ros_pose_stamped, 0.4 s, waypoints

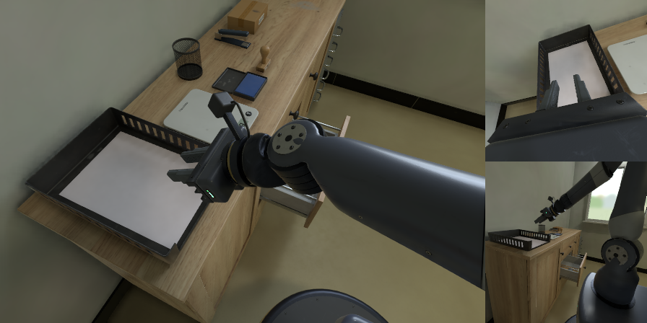R 527 -137 627, 82 3 -57, 2 -100 -1, 31. Camera 336 58 998, 23 -54 -81, -91 -42 3
pose: {position: {x: 0.5270, y: -0.1365, z: 0.6272}, orientation: {x: -0.886, y: -0.008, z: -0.464, w: 0.010}}
gripper: {position: 0.0315}

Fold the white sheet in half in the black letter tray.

pose: {position: {x: 0.5268, y: -0.1391, z: 0.5191}, orientation: {x: -0.886, y: -0.008, z: -0.463, w: 0.010}}
